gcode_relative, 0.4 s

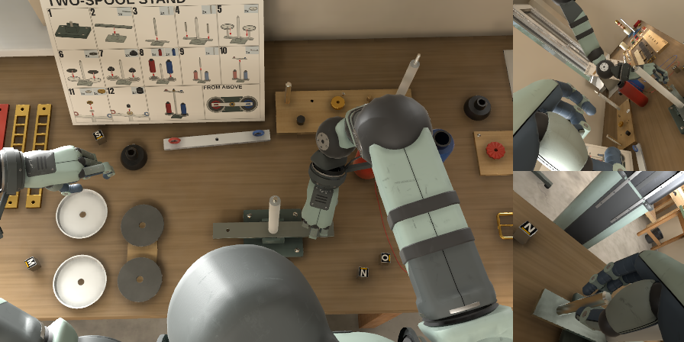R 370 -89 854, 0 0 -100, -95 30 0, 12, tips 12 27 104, 20 51 105, 5 52 105, -9 34 55. L 383 280 1073, 9 -41 -91, -19 89 -42, 28, tips 13 -11 90, 13 -67 91, 5 -36 62, -8 -34 55. Base. Camera 77 30 1935, 35 0 -94, -3 -100 -1

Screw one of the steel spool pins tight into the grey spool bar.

T1 G91 G1 X0.1 Y-1.0 Z-0.4 A0.1 B0.1 C0.5 S4.7
T1 M100 (thumb) 0.0 -2.2 0.2
T1 M100 (index) -0.9 -6.7 0.2
T1 M100 (middle) 0.7 -5.7 0.1
T2 G91 G1 X-0.1 Y-0.4 Z0.1 A0.0 B0.0 C0.0 S27.5
